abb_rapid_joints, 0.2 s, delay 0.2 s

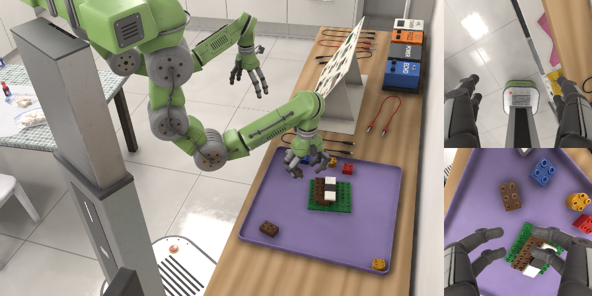R joints 30 -9 31 91 118 148 115, 394 -387 59, -1 -3 -100, 90 -43 0, 40, tips 18 -28 131, 18 28 130, -18 28 130, -18 -27 131. L joints -16 25 23 62 126 140 -128, 580 52 108, 0 0 -100, 0 -100 0, 126, tips 18 74 147, 18 -74 147, -18 -74 147, -18 74 147. Torso joints 748. Base. Camera -465 -1054 1068, 48 60 -64, 73 -67 -9
T_ROB_R: MoveAbsJ [30.1,-9.4,31.1,91.2,118.4,147.6,115.1], vmax, fine, tool0;
T_ROB_R: g_MoveTo 40.0;
T_ROB_R: Set_thumb [18.4,-28.5,130.9];
T_ROB_R: Set_index [18.4,27.5,130.5];
T_ROB_R: Set_middle [-18.4,27.5,130.4];
T_ROB_R: Set_ring [-18.4,-27.4,130.6];
T_ROB_L: MoveAbsJ [-16.3,24.9,22.6,61.7,125.7,140.4,-127.9], vmax, fine, tool0;
T_ROB_L: g_MoveTo 126.1;
T_ROB_L: Set_thumb [18.4,74.0,146.6];
T_ROB_L: Set_index [18.4,-74.1,146.5];
T_ROB_L: Set_middle [-18.4,-74.1,146.5];
T_ROB_L: Set_ring [-18.4,74.1,146.5];
Set_torso [747.8];
Set_base [0.0,0.0,0.0];

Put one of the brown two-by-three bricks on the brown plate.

T_ROB_R: MoveAbsJ [22.9,-10.3,28.7,92.8,122.5,144.0,113.6], vmax, fine, tool0;
T_ROB_R: g_MoveTo 40.4;
T_ROB_R: Set_thumb [18.4,-27.9,130.7];
T_ROB_R: Set_index [18.4,27.3,130.3];
T_ROB_R: Set_middle [-18.4,27.3,130.3];
T_ROB_L: MoveAbsJ [-16.3,24.8,22.6,61.7,125.8,140.3,-127.9], vmax, fine, tool0;
Set_base [0.1,-0.2,0.0];
